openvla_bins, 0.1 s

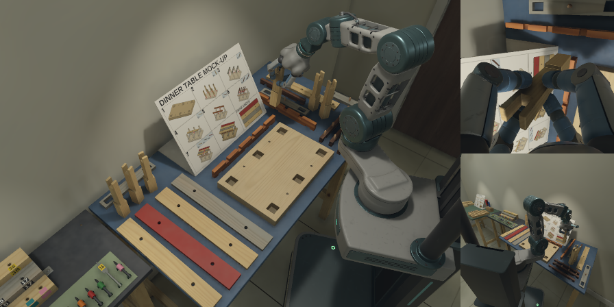R 175 -272 1340, -37 34 86, 6 94 -35, 25, tips 0 -22 156, 22 0 156, 0 22 156, -22 0 156. Base. Camera 1881, 0 -65 -76

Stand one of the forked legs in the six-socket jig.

130 138 123 128 128 129 16 128 128 128 128 128 128 128 128 128 128 128 128 128 128 128
